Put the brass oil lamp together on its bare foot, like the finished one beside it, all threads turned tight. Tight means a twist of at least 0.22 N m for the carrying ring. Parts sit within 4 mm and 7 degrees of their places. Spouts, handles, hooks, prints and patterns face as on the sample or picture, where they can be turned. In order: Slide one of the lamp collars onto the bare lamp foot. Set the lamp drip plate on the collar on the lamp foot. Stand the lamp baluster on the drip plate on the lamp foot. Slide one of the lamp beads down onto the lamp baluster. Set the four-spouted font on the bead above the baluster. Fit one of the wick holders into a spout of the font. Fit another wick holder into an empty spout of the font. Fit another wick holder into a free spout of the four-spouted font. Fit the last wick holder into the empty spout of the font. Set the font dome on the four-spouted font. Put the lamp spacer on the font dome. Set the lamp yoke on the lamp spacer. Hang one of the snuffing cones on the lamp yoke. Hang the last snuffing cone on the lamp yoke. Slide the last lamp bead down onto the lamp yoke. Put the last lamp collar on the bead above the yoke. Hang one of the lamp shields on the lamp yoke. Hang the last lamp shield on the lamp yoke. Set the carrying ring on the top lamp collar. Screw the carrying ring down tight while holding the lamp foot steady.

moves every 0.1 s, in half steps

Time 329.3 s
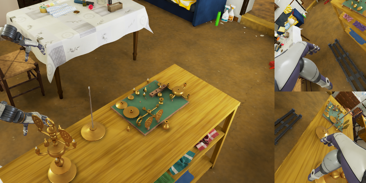C542 R378784486500600500572500569096t515488623i521606624m504606625r487607622l472604602e318675437 L352752602500600500428500431096t515512623i521394624m504394625r487393622l472396602e263734615

hold
R491500513
R478500534
R463500558
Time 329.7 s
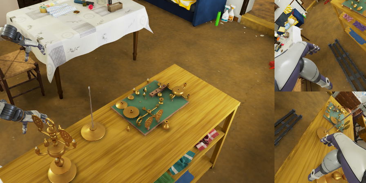C542 R375784490500600500572500569096t515488623i521606624m504606625r487607622l472604602e318674438 L353752602500600500428500431096t515512623i521394624m504394625r487393622l472396602e263734615

R453500575
R444500586e513492530
R440500590e519500526
R445500582e524506519
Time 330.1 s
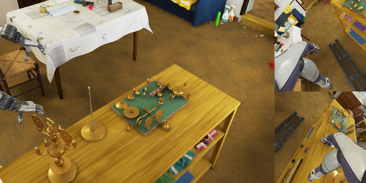C542 R366784505500600500572500569096t515488623i521606624m504606625r487607622l472604602e320672444 L352752602500600500428500431096t515512623i521394624m504394625r487393622l472396602e263734615

R457500566e525510513
R471500545e522512504
hold
hold
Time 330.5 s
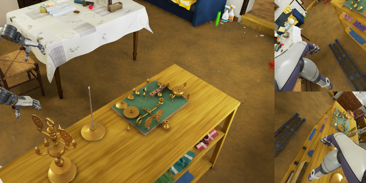C542 R359784515500600500572500569096t515488623i521606624m504606625r487607622l472604602e324674447 L353752602500600500428500431096t515512623i521394624m504394625r487393622l472396602e263734615

R500500500
hold
hold
R500494500e500494498 L500494500e500494500
R500482500e500482498 L500482500e500482500
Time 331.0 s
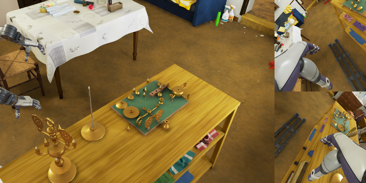C542 R359784515500600500572500569096t515488623i521606624m504606625r487607622l472604602e325674446 L352751602500600500428500431096t515512623i521394624m504394625r487393622l472396602e263734615

R500466498e500468500 L500466500e500466500
R500454498e496454502 L500454500e500456500
R500444500e487444507 L500444500e500448498
R500444500e487444507 L500444500e502450498
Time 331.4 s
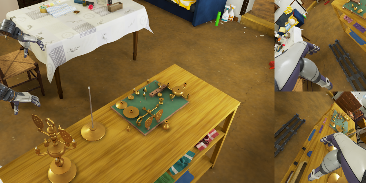C542 R359777515500600500572500569096t515488623i521606624m504606625r487607622l472604602e323665447 L353744602500600500428500431096t515512623i521394624m504394625r487393622l472396602e263726615

R500450500e494450503 L500450500e500452500
R500456500e500456500 L500458500e500456500
R500458500e502458500 L500458500e500456500
R500456500e502456500 L500454500e500456500
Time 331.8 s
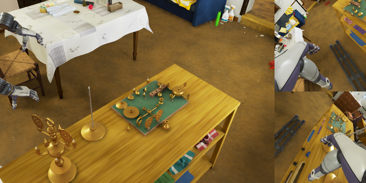C542 R359765515500600500572500569096t515488623i521606624m504606625r487607622l472604602e322655447 L353733602500600500428500431096t515512623i521394624m504394625r487393622l472396602e263716615

R500454500e500454500 L500454500e500454500
R500456500e502456500 L500456500e500456500
R500458500e502458498 L500458500e500456500
R500458500e502458498 L500458500e500458500
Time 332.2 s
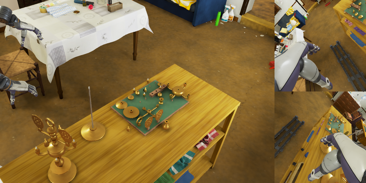C542 R359758515500600500572500569096t515488623i521606624m504606625r487607622l472604602e322646447 L352725602500600500428500431096t515512623i521394624m504394625r487393622l472396602e263707615

R500458500e502458498 L500458500e500456500
R500462500e509462495 L500462500e500460502
R500474500e517476492 L498474500e498468504
Re513490493
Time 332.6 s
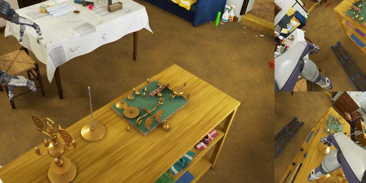C542 R359749515500600500572500569096t515488623i521606624m504606625r487607622l472604602e324639446 L352717602500600500428500431096t515512623i521394624m504394625r487393622l472396602e263699615

hold
hold
hold
hold
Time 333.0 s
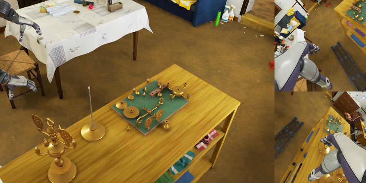C542 R359749515500600500572500569096t515488623i521606624m504606625r487607622l472604602e325639446 L352717602500600500428500431096t515512623i521394624m504394625r487393622l472396602e263699615

L500498500
B501500499
B502500496
B505500492
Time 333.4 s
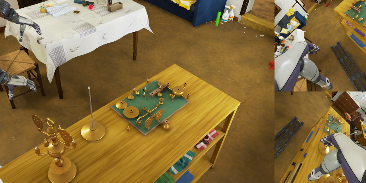C542 R359749515500600500573500569096t515488623i521606624m504606625r487607622l472604602e325639446 L353717602500600500427500431096t515512623i521394624m504394625r487393622l472396602e264699615

B507500488
B510500484
B513500480
B516501475
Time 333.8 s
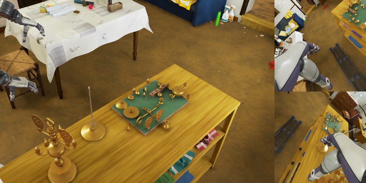C542 R362749512500600500575500566096t515488623i521606624m504606625r487607622l472604602e325639444 L360717599500600500425500434096t515512623i521394624m504394625r487393622l472396602e271699616

B518501472
B521501468
B525502464
B529504460
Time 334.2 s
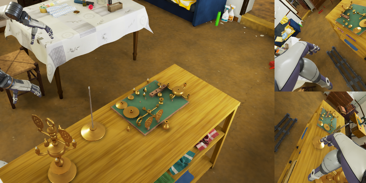C542 R368749506500600500581500559096t515488623i521606624m504606625r487607622l472604602e325639442 L374716593500600500419500441096t515512623i521394624m504394625r487393622l472396602e287699618

B532505457
B535506454
B538507451
B541509448
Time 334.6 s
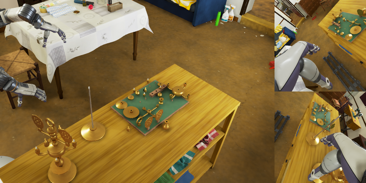C542 R377749499500600500588500548096t515488623i521606624m504606625r487607622l472604602e326639442 L394717585500600500412500452096t515512623i521394624m504394625r487393622l472396602e311699621

B544512445
B548516442
B551519439
B554522437
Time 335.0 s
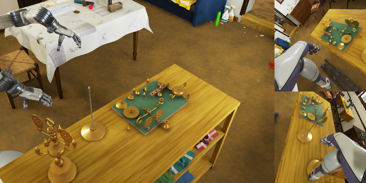C542 R385749493500600500594500535096t515488623i521606624m504606625r487607622l472604602e326639444 L414716575500600500406500465096t515512623i521394624m504394625r487393622l472396602e341699624

B556525434
B558530433
B559535431
B560539429
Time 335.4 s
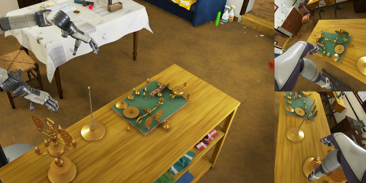C542 R395749488500600500599500514096t515488623i521606624m504606625r487607622l472604602e327639452 L440717562500600500401500486096t515512623i521394624m504394625r487393622l472396602e375699625

B560543428
B560548426
B558551427
B557555426
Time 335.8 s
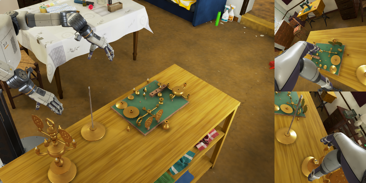C542 R402749488500600500600500493096t515488623i521606624m504606625r487607622l472604602e327639466 L461717551500600500400500507096t515512623i521394624m504394625r487393622l472396602e411699626

B553559425
B550562425
B548565425
B545568424
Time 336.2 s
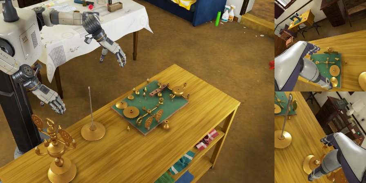C542 R405749492500600500596500472096t515488623i521606624m504606625r487607622l472604602e328639487 L476716541500600500404500528096t515512623i521394624m504394625r487393622l472396602e443699625

B540569425
B535569427
B531570427
B526569428
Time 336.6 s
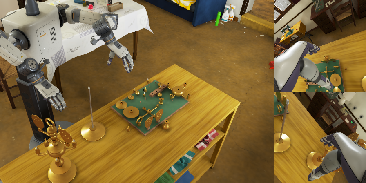C542 R405749500500600500588500453096t515488623i521606624m504606625r487607622l472604602e328639512 L485717534500600500412499547096t515512623i521394624m504394625r487393622l472396602e470699623

B522568429
B518567430
B514563433
B510561435
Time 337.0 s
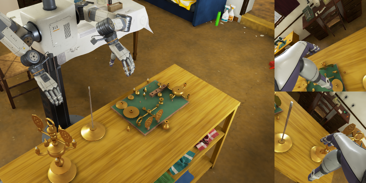C542 R400749512500600500577500436096t515488623i521606624m504606625r487607622l472604602e327639538 L486717529500600500423500564096t515512623i521394624m504394625r487393622l472396602e489699619

B506558437
B503555439
B501551442
B499547445
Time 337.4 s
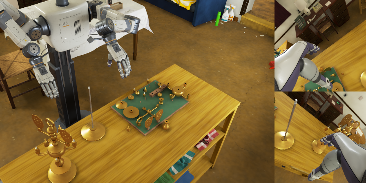C542 R395749524500600500566500425096t515488623i521606624m504606625r487607622l472604602e327639564 L482717527500600500434500575096t515512623i521394624m504394625r487393622l472396602e500699615

B498543448
B496539451
B495535454
B495531457
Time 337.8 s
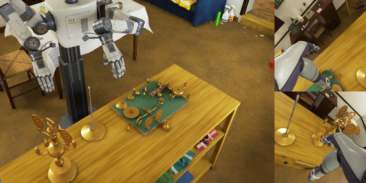C542 R388749537500600500553500415096t515488623i521606624m504606625r487607622l472604602e326639585 L474717526500600500447500585096t515512623i521394624m504394625r487393622l472396602e505699611

B494528460
B494525464
B495521469
B495518472
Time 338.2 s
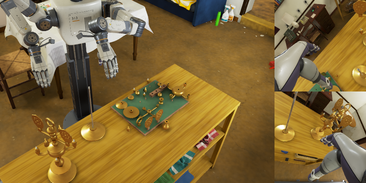C542 R382749547500600500544500410096t515488623i521606624m504606625r487607622l472604602e326639600 L466716527500600500456500590096t515512623i521394624m504394625r487393622l472396602e506699608

B495515476
B496512480
B496509484
B497507488
